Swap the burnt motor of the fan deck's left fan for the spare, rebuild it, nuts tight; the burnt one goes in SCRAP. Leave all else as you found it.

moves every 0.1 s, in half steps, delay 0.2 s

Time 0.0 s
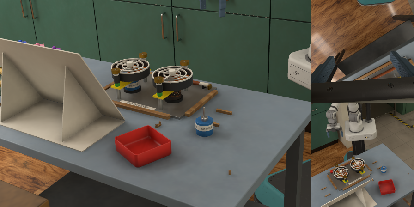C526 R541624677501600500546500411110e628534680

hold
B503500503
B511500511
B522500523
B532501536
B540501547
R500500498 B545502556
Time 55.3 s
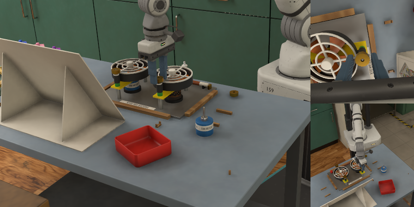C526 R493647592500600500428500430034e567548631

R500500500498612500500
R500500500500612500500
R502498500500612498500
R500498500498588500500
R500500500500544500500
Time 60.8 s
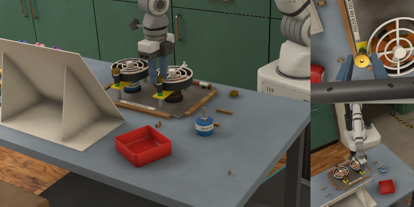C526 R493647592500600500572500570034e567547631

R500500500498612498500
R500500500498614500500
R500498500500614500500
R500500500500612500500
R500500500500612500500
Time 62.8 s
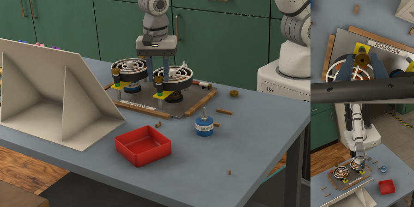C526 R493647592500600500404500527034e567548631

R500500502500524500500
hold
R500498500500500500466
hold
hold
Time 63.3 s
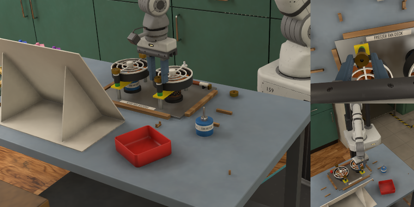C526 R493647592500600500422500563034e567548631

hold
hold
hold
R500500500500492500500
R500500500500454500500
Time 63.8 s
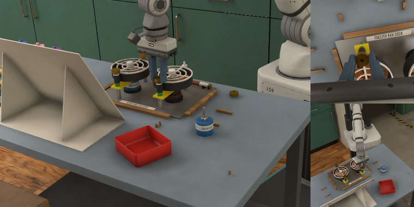C526 R493647592500600500422500562025e567548631

R500500500500412500500
R500500500500392500500
R500500500500388500500
R500500500500388500500
R500500500502388502500
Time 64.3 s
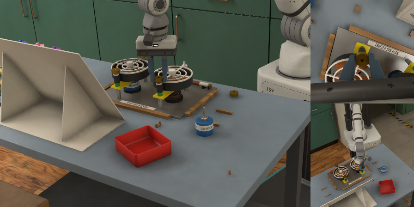C526 R493647592500600500400500492025e567548631

R500500500502388502500
R500500500500386502500
R502500500500386500500
R502500500500388502500
R502500500500388502500
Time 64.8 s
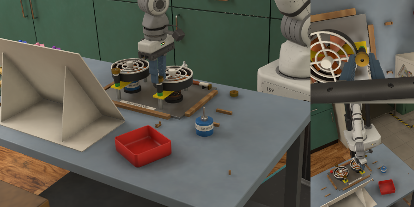C526 R493647592500600500448500415025e567548631

R502500502502388502500
R502500502502388500500
R502500502502388500500
R502500502502388500500
R502500502502388502500
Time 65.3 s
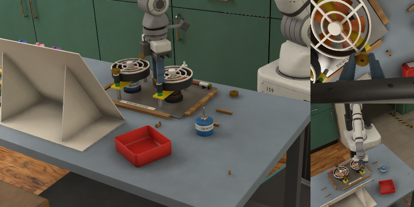C526 R493647591500600499556499417025e567548631

R502500502502386502500
R502500502502386502500
R500500502502388502500
R500500502502388502500
R500500502502388502500
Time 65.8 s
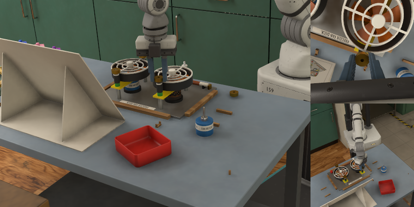C526 R493647591501600499600499507025e566548631

R500500502502388502500
R500500502501388504500
R500500502499388504500
R500500502500386502500
R500500502500394502500
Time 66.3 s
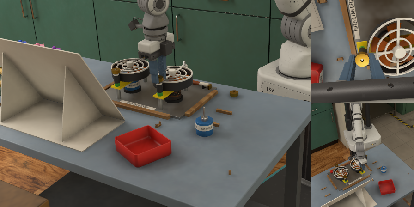C526 R493647592501600500553500585025e566548631

R500500502500434502500
hold
hold
hold
R500500502500500502510
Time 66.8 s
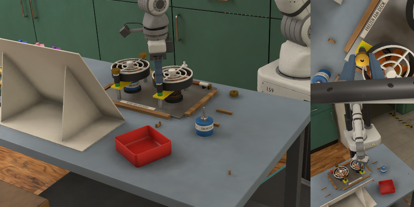C526 R493647592501600500494500600025e567548631

R500500502500500502509
hold
hold
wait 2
R500498500500526500500
R500498500500570500500
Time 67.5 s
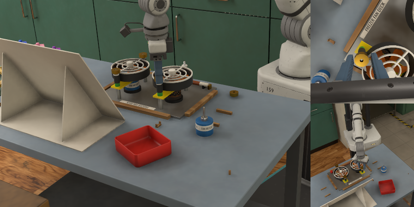C526 R493647592500600500494500600034e567547631

R500500500498600500500
R500500500498610500500
R500500500500612498500
R500500500500612498500
R500500500498612500500
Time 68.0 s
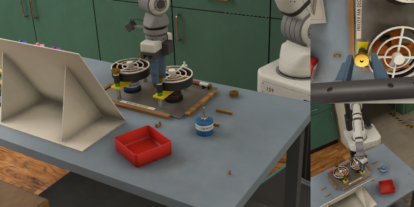C526 R493646592500600500564500577034e567547631

R500498500498614500500
R500498500500614500500
R500500500500612498500
R500500500498612500500
R500500500498612500500
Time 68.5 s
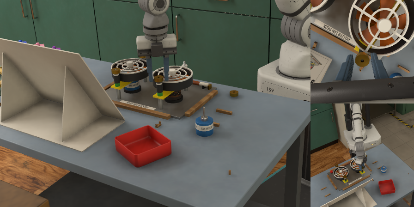C526 R493646592500600500600500493034e567547631

R502500500500612500500
R500500500500612498500
R500500500498612498500
R500500500498612500500
R500500500500612500500
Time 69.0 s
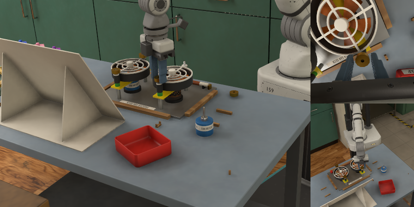C526 R493646592500600500535500406034e567548631

R500498500500612500500
R500500500498612500500
R502500500498612500500
R500500500500612500500
R500500500500612500500
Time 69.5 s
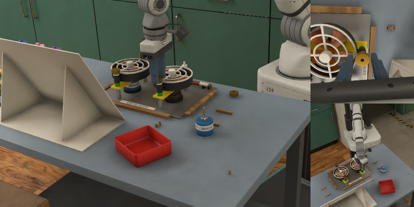C526 R493647592500600500445500417034e567547631

R500500500498612500500
R500498500498614500500
R500498500498614498500
R500500500500612498500
R500500502500586500500
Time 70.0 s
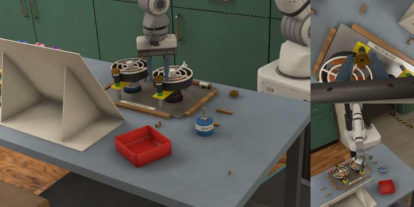C526 R493646592500600500402500517034e567548631

R500500500500542500500
R502500500500512500500
R500500500
R500498500500498500466
hold
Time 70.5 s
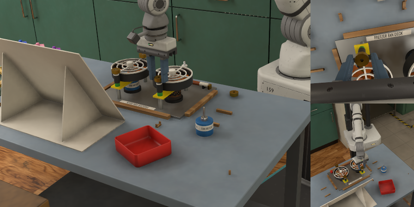C526 R493647592500600500422500563034e567548631

hold
hold
hold
hold
R500500500500476502500
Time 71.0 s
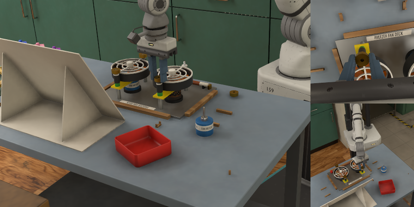C526 R493646592501600500422500562025e567548631

R500500500500432502500
R500500500500400500500
R500500500502388500500
R500500500500388502500
R500500500500388502500
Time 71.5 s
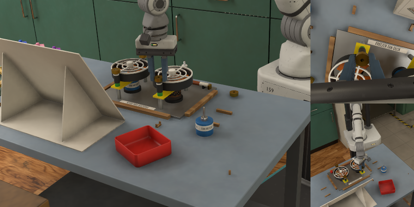C526 R493646592501600500400501503025e567548631

R500500500502388502500
R500500500502388502500
R500500500500386502500
R502500500500386502500
R502500500500388502500
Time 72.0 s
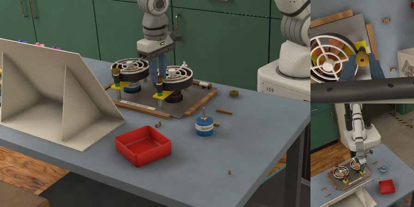C526 R493646592501600500448500415025e567548631

R502500502500388502500
R502500502502388502500
R502500502502388502500
R502500502502388500500
R502500502502388500500
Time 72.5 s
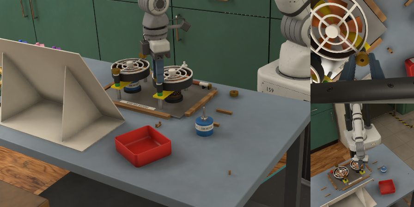C526 R493646592500600500547500412025e567547631

R502500502502388500500
R502500502502388502500
R502500502502388502500
R500500502502386502500
R500500502502386502500
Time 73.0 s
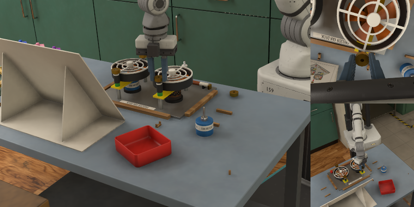C526 R493646591501600499600499497025e567547631

R500500502502388502500
R500500502502388502500
R500500502502388502500
R500498502500412502500
R500492502500458502500
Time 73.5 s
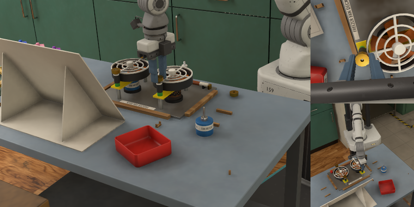C526 R493646592501600500561500579025e567548631

R500490502500490500500
hold
R500498500500500500500
hold
hold
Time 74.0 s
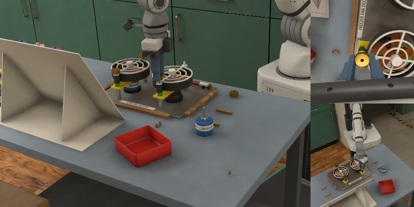C526 R493645592500600500535500594025e567547632

R500484500500506500500
R500470498500512500500
R504474489500522500500
R509488475500532500500
R512508462500536500500
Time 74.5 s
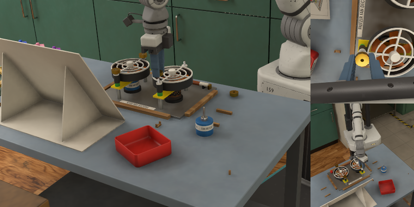C526 R494641591500600500544500590025e569546632

R516526450500536500500
R520544441498536500500
R521554437498536500500
R521562437500536500500
R520566439500536500500
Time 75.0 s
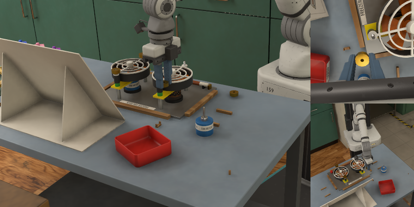C526 R497647579500600500569500573025e568549627

R517564446498536500500
R515558458498536500500
R510550471498532500500
R506544483500524500500
R501532494500514500500
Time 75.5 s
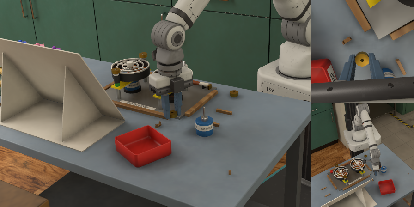C526 R502665564500600500590500543025e562557614

R500522498
R502510500
R502504502500500500512
R500502502
hold
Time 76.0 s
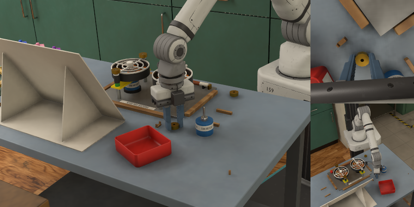C526 R502671563500600500593500538028e561559613

R500500500
hold
hold
R500480500
R499460504
R500438518
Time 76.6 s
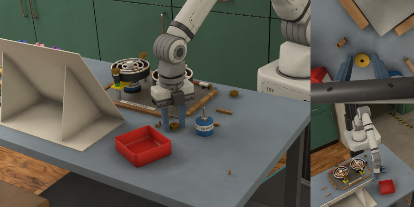C526 R502670563500600500593500538037e561559613

R501424535
R503420556
R502422572
R501430584
R502438590
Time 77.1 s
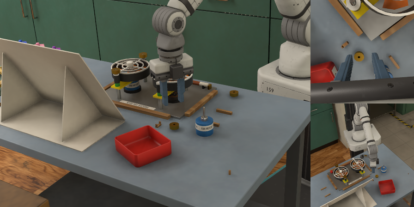C526 R503653572500600500593500538037e567551621

R503448595
R501458596
R501472588
R501488576
R502508551
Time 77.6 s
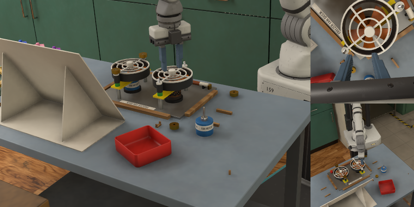C526 R503638599500600499593500538037e578541638

R501518527
R500514510
hold
hold
hold
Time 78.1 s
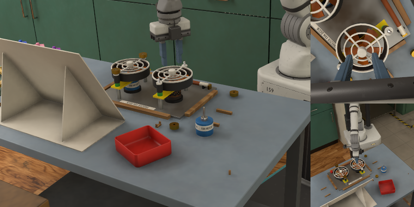C526 R503640607500600500593500538037e579540641

hold
R500500500
R500502500
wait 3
R500516500
R498530498
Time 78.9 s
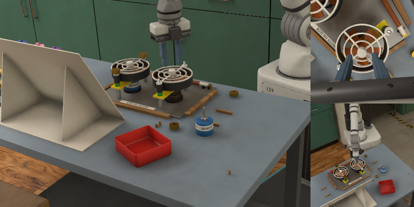C526 R503641607500600500593500538037e579540641

R498534498
R500528500
R502516500
hold
R500500500
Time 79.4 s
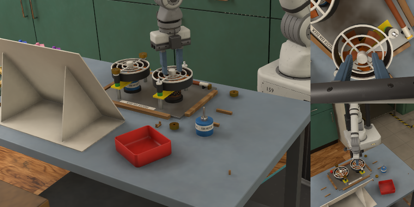C526 R503648607500600500593500538037e576541639

R500498500500500500463
hold
R500500500
hold
hold
hold
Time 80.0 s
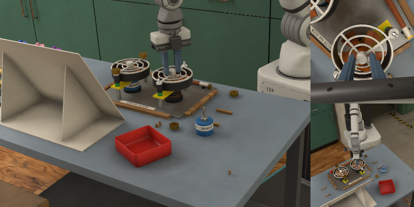C526 R503648606500600500593500538023e576541639

hold
hold
R500482500
R502466500
R509460498
R520466494
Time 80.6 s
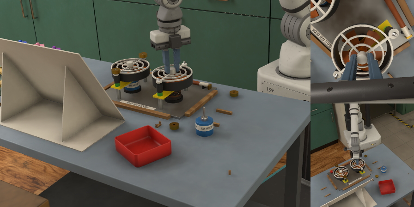C526 R503645606500600500593500538020e576541640

R544478486
R567490481
R587504475
R595516472
R600524471
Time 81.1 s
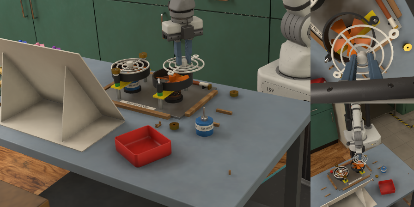C526 R517640602500600500593500538020e588537642

R600528471
R598534471
R593540472
R591546473
R589552475
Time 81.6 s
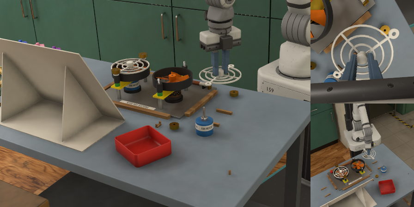C526 R541647595500600500593500538020e598535644

R578560475
R566566478
R544564486
R524556495
R509540498
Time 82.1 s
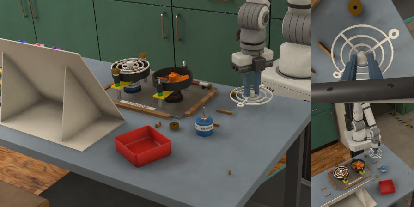C526 R562664589500600500593500538020e599536638

R500524500
R498512500
R500504500500502500511
R500504500
R500504500500500500500
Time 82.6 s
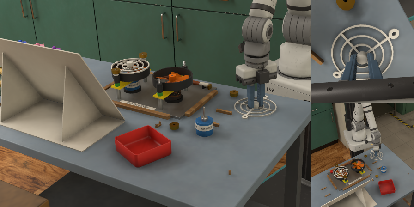C526 R563670589500600500593500537020e596537633

hold
hold
hold
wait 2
R500486500500500500489
R498470502
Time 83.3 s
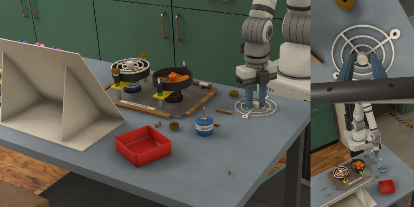C526 R563671589500600500593500537031e596537633

R486462507
R473462515
R453458523
R439454531
R427450536
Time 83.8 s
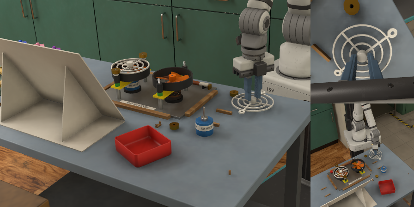C526 R560664590500600500593500537021e599535638

R423452540
R420454541
R418456543
R418460543
R418464543
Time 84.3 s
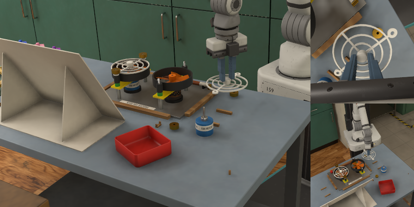C526 R539650601501600499593500537021e598535645

R421470537
R420484531501498504500
R455496520
hold
R496500501
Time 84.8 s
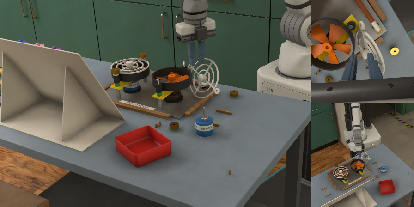C526 R520642611501600500593499538020e591536646

hold
hold
R502500500500500500516
R515502497504500501500
R530508494507500504500
